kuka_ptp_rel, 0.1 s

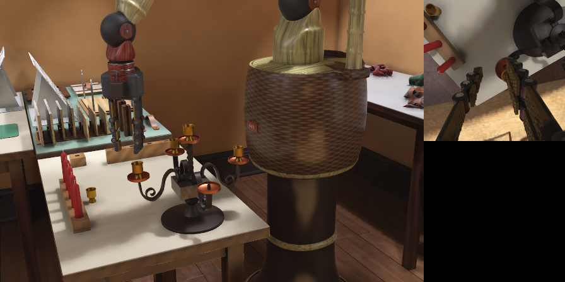R joints -14 30 32 77 0 40 -41, 650 152 987, 0 0 -100, -82 58 -1, 40. Torso joints 365. Base. Camera 958 1289 1378, -41 -86 -32, -90 44 -3

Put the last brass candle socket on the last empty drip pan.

PTP_REL {A1 1.47, A2 0.37, A3 0.07, A4 -0.32, A5 -0.49, A6 -0.59, A7 3.13}
GRIP(43.6)
